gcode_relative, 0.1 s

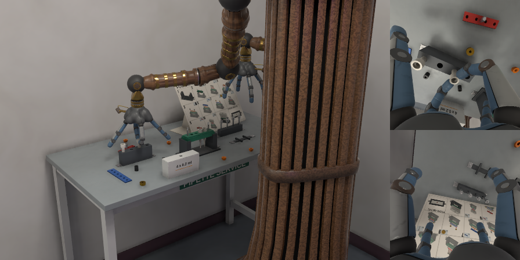R 665 -10 202, 0 0 -100, 0 100 0, 195, tips 0 -110 179, 109 0 179, 0 109 179, -109 0 179. L 406 588 85, 0 0 -100, 100 8 0, 16, tips 0 18 161, 136 0 166, 0 -18 161, -138 0 165. Base. Camera -1631 800 909, 91 -21 -35, -23 -97 -1

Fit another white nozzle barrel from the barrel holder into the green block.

T2 G91 G1 X-0.1 Y0.0 Z1.8 A0.0 B0.0 C0.0 S1.1
T2 M100 (index) -1.1 0.0 0.7
T2 M100 (ring) 1.4 0.0 0.8
